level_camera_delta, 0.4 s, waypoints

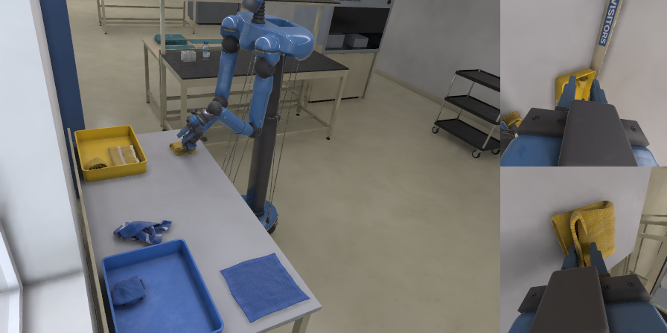R -281 1189 2011, -33 79 52, -42 -62 66, 25. L -249 918 1651, -69 64 -34, -58 -76 -29, 30. Base. Camera 2045, 6 54 84, 99 -11 0

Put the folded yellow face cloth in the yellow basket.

R523500465461500475503 L500500500500500500500 B500500500
